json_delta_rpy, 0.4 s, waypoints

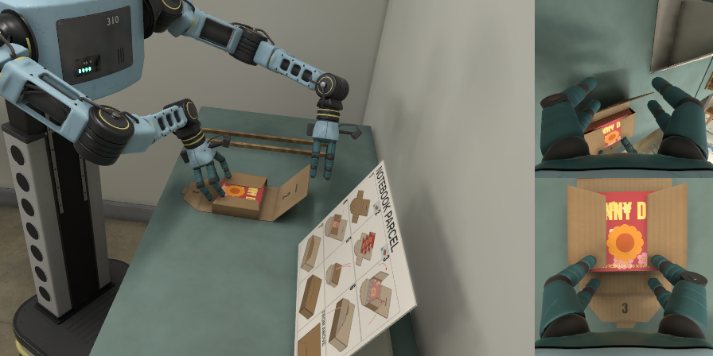R 323 190 36, 42 22 -88, 45 -89 -1, 71, tips 18 -44 131, 19 44 131, -19 44 131, -19 -44 131. L 554 314 116, 23 -44 -87, 39 -78 50, 71, tips 19 44 131, 19 -44 131, -19 -43 131, -19 44 131. Base. Camera 1022 -718 801, -44 72 -54, 82 56 9

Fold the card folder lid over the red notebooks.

{"right": {"position": {"x": 1.1, "y": -0.1, "z": -3.9}, "rotation": {"roll": -0.9, "pitch": 0.0, "yaw": -0.1}, "grip": 0.63, "thumb": {"thumb_x": -0.1, "thumb_y": 0.3, "thumb_z": 0.1}, "index": {"index_x": 0.0, "index_y": -0.7, "index_z": 0.6}, "middle": {"middle_x": 0.0, "middle_y": -0.5, "middle_z": 0.3}, "ring": {"ring_x": 0.0, "ring_y": -0.2, "ring_z": 0.0}}, "left": {"position": {"x": -51.8, "y": -26.5, "z": -25.0}, "rotation": {"roll": -2.7, "pitch": 4.9, "yaw": -0.1}, "index": {"index_x": 0.0, "index_y": -0.7, "index_z": 0.4}, "middle": {"middle_x": 0.0, "middle_y": -1.1, "middle_z": 0.1}, "ring": {"ring_x": 0.0, "ring_y": -0.1, "ring_z": 0.0}}, "base": {"forward": -0.1, "left": 0.0, "turn_left": 0.0}}
